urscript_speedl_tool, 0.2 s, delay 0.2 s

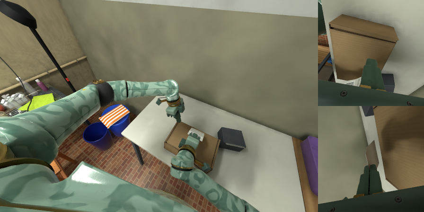R 178 521 271, 47 42 77, -21 91 -37, 0. L 112 525 372, 28 94 -18, 53 1 85, 0. Base. Camera 702, 0 74 68, 100 0 0

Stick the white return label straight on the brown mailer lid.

speedl(in_tool([-0.001, 0.104, 0.000, -0.01, -0.01, -0.01]), a=5) # right
rq_move(255) # right
speedl(in_tool([-0.102, 0.018, 0.090, 0.00, 0.00, 0.00]), a=5) # left
rq_move(255) # left
set_base([0.000, 0.000, 0.00])
